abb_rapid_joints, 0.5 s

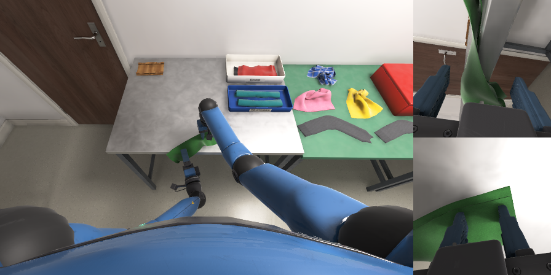R joints -23 32 54 0 -86 8, 577 -6 16, 0 0 -100, 25 -97 0, 44. L joints -44 -4 60 -101 -64 36, 471 107 -13, 95 30 -10, -10 -4 -99, 85. Torso joints 771. Base. Head 0 60. Camera 97 0 830, 50 0 -87, 0 -100 0
T_ROB_R: MoveAbsJ [-22.9,32.1,54.0,-0.1,-86.0,8.3], vmax, fine, tool0;
T_ROB_R: g_MoveTo 44.1;
T_ROB_L: MoveAbsJ [-44.4,-4.2,59.8,-101.4,-63.6,35.8], vmax, fine, tool0;
T_ROB_L: g_MoveTo 84.5;
Set_torso [771.3];
Set_base [0.0,0.0,0.0];
Set_head [-0.1,60.2];

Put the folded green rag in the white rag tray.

T_ROB_R: MoveAbsJ [-22.9,32.2,53.8,0.0,-85.8,8.2], vmax, fine, tool0;
T_ROB_L: MoveAbsJ [-44.5,-4.9,61.6,-100.8,-63.4,34.6], vmax, fine, tool0;
T_ROB_L: g_MoveTo 62.5;
Set_base [0.0,-0.2,0.0];
